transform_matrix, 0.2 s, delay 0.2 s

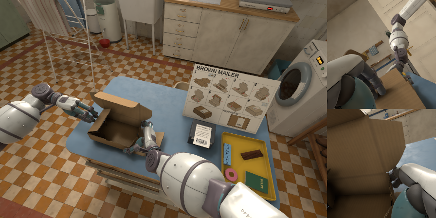R 752 -80 34, 4 77 -64, 100 -7 -3, 119, tips 22 -21 143, 29 149 141, 5 147 143. L 754 146 86, -1 -71 -70, 0 70 -71, 37, tips 21 -29 154, 30 -87 154, 6 -87 154. Base. Camera 443 -297 730, 60 14 -79, 28 -96 5
right matrix: 0.068 0.997 0.041 0.752 0.633 -0.075 0.771 -0.080 0.771 -0.027 -0.636 0.034; gripper: 0.119; thumb: 0.022 -0.021 0.143; index: 0.029 0.149 0.141; middle: 0.005 0.147 0.143
left matrix: -1.000 0.004 -0.013 0.754 0.012 0.702 -0.712 0.146 0.006 -0.712 -0.702 0.086; gripper: 0.037; thumb: 0.021 -0.029 0.154; index: 0.030 -0.087 0.154; middle: 0.006 -0.087 0.154
base: 0.000 0.000 0.000

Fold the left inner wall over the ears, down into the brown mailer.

right matrix: 0.042 0.999 0.018 0.749 0.644 -0.040 0.764 -0.072 0.764 -0.020 -0.645 0.034; thumb: 0.025 -0.020 0.143; index: 0.035 0.132 0.148
left matrix: -1.000 0.005 -0.013 0.755 0.012 0.710 -0.704 0.141 0.006 -0.704 -0.710 0.080; gripper: 0.047; index: 0.030 -0.101 0.156; middle: 0.005 -0.092 0.156
